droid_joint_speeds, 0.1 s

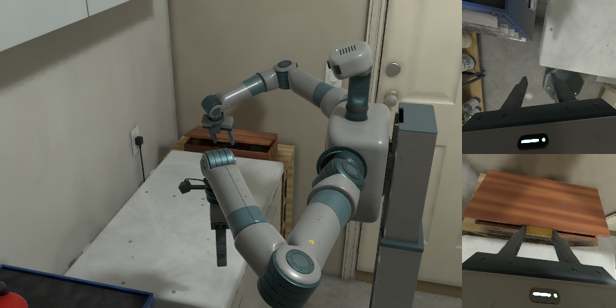R joints 98 51 -111 95 -110 98 -45, 627 -492 909, 0 -54 -84, -100 -1 0, 70. L joints 123 87 -100 138 109 -104 73, 342 423 1043, 0 0 -100, 33 -94 0, 63. Torso joints 669. Base. Camera 5 1402 1854, 27 -85 -45, -96 -29 -2

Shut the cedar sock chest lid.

[-0.13, -0.08, -0.04, -0.07, -0.08, -0.04, 0.07, 0.49, 0.00, 0.00, 0.00, 0.00, 0.00, 0.00, -0.01, 0.51, 0.000, 0.000, 0.000, 0.00]
